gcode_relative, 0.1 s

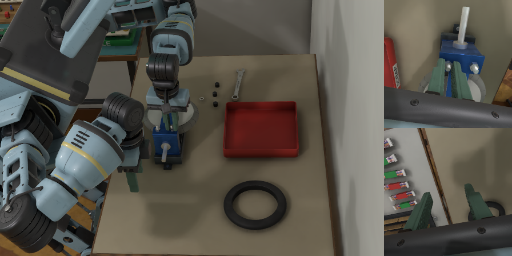R 357 -340 235, -1 0 -100, 0 100 0, 52. L 397 -33 129, 0 0 -100, -99 12 0, 12. Base. Camera 679 -1379 1322, -12 74 -66, 99 9 -9

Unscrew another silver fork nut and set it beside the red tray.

T2 G91 G1 X0.0 Y0.0 Z0.0 A-0.2 B-0.1 C12.4 S0.0
